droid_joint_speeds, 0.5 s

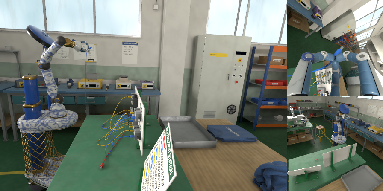R joints -15 -18 -42 69 56 85 7, 377 -28 647, 74 63 -22, 65 -59 49, 5, tips 0 -10 133, 9 5 131, -8 6 133. Torso joints 454. Base. Camera 666 -1718 647, 13 96 -24, 99 -12 4

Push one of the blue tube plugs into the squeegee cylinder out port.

[0.00, 0.00, 0.01, 0.00, 0.00, -0.01, 0.00, 1.00, 0.000, 0.000, 0.000, 0.000, 0.000, 0.000, 0.000, 0.000, 0.000, 0.000, 0.029, -0.204, -0.002]
